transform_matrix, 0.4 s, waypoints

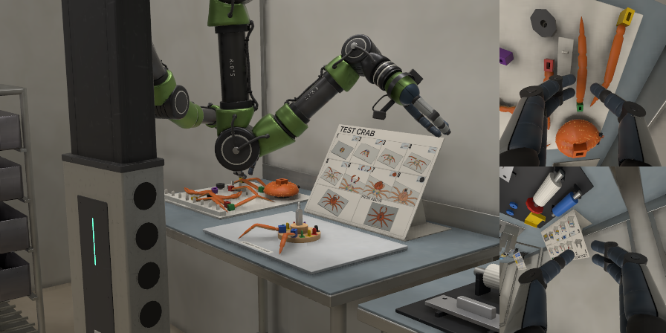R 314 -603 1229, 46 -54 -71, 72 70 -6, 25, tips 0 -21 145, 12 20 147, -12 21 147. L 702 392 951, 16 5 -99, 99 -6 16, 21, tips 0 20 145, 12 -18 146, -12 -18 147. Base. Camera -1042 -1391 1436, 69 70 -18, 71 -71 -2
right matrix: -0.526 0.715 0.461 0.314 0.475 0.696 -0.538 -0.603 -0.706 -0.064 -0.706 1.229; gripper: 0.025; thumb: 0.000 -0.021 0.145; index: 0.012 0.020 0.147; middle: -0.012 0.021 0.147
left matrix: 0.051 0.986 0.160 0.702 0.997 -0.059 0.047 0.392 0.056 0.157 -0.986 0.951; gripper: 0.021; thumb: 0.000 0.020 0.145; index: 0.012 -0.018 0.146; middle: -0.012 -0.018 0.147
base: 0.000 0.000 0.000

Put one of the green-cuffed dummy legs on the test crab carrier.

right matrix: -0.526 0.715 0.460 0.314 0.475 0.696 -0.538 -0.602 -0.705 -0.065 -0.706 1.229; index: 0.012 0.021 0.147
left matrix: 0.051 0.986 0.158 0.707 0.997 -0.059 0.046 0.391 0.054 0.155 -0.986 0.923; gripper: 0.022; index: 0.012 -0.018 0.147
